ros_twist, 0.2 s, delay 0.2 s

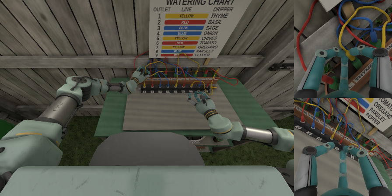R 480 -301 162, 97 10 -22, 10 -99 0, 17, tips 0 -34 147, 8 4 147, -6 4 146. L 748 18 144, 91 -40 -9, -41 -91 -6, 9, tips 0 26 132, 5 3 133, -4 3 133. Base. Head 0 53. Camera 99 -2 631, 60 0 -80, 0 -100 0

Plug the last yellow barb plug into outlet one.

right_twist: {linear: {x: 0.000, y: 0.000, z: 0.000}, angular: {x: 0.00, y: 0.00, z: 0.00}}
right_gripper: {position: 0.016}
right_thumb: {thumb_x: 0.000, thumb_y: 0.000, thumb_z: 0.000}
right_index: {index_x: 0.000, index_y: 0.000, index_z: 0.000}
right_middle: {middle_x: 0.000, middle_y: 0.000, middle_z: 0.000}
left_twist: {linear: {x: -0.001, y: 0.002, z: -0.002}, angular: {x: 0.00, y: 0.00, z: 0.00}}
left_gripper: {position: 0.026}
left_thumb: {thumb_x: 0.000, thumb_y: 0.000, thumb_z: 0.000}
left_index: {index_x: 0.000, index_y: 0.000, index_z: 0.000}
left_middle: {middle_x: 0.000, middle_y: 0.000, middle_z: 0.000}
cmd_vel: {linear: {x: 0.000, y: 0.000}, angular: {z: 0.00}}
head: {pan: 0.00, tilt: 0.00}
